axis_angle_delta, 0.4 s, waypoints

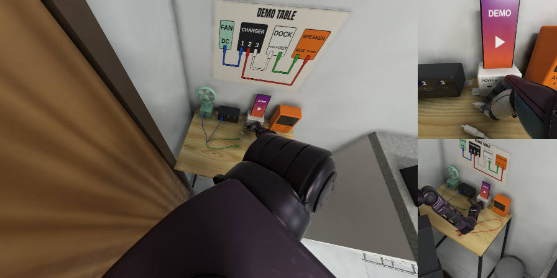R 288 -532 869, 62 18 -76, 22 -97 -4, 0, tips 12 33 104, 14 47 105, 6 37 53, -8 34 48, -18 34 44. Base. Head -42 60. Camera 98 -49 1559, 37 -33 -87, -67 -74 0

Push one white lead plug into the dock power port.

position: -0.9 0.9 5.2; rotation: 0.81 -0.23 -0.54 19.7; thumb: 0.5 2.1 -1.0; index: 0.4 -2.2 -1.1; middle: 0.0 0.1 -0.1; ring: -0.1 0.1 -0.1; little: 0.0 0.2 0.0
base: 0.0 0.0 0.0
head: 0.1 -0.1
